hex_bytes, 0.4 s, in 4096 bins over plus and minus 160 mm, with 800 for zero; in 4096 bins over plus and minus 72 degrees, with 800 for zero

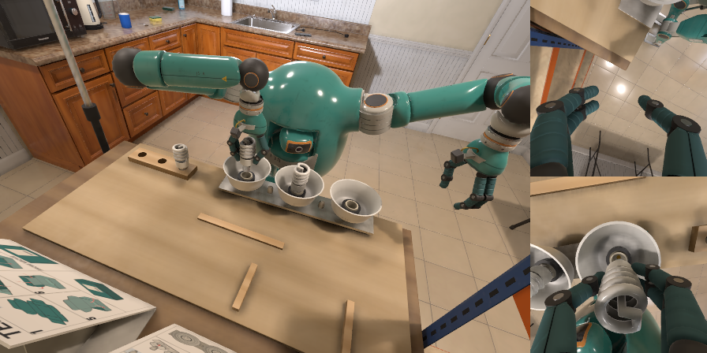R -9 441 589, 0 100 0, -91 0 41, 33, tips 0 -25 145, 12 25 147, -12 25 146. L 506 398 445, 1 100 1, -8 -1 100, 55, tips 0 36 146, 12 -36 147, -12 -36 146. Base. Camera 1462, 6 65 75, 100 -9 0

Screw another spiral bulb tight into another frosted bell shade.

7FE7F681D800800800DB98008008008008008008008008008008008008008008008F5800800800800800800800800800800800800
